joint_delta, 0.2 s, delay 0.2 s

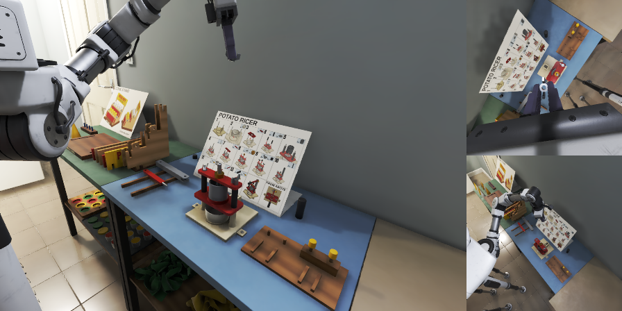R joints -30 112 51 97 -116 -110 -21, 626 -192 482, 11 -20 -97, -87 -50 1, 15. Torso joints 638. Base. Camera 66 -458 456, 85 37 -38, 42 -91 6

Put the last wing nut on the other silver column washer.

R414447509595444560670486
